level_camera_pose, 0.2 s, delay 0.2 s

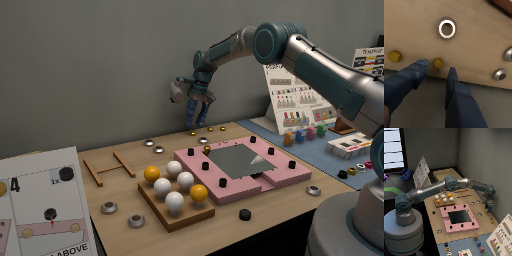R 7 461 1127, -21 98 -2, -84 -19 -51, 37. Base. Camera 514, 1 39 92, 100 -4 0
R502615532479598498416481449037 B500500500

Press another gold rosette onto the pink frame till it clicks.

R502616532478598499416481449037
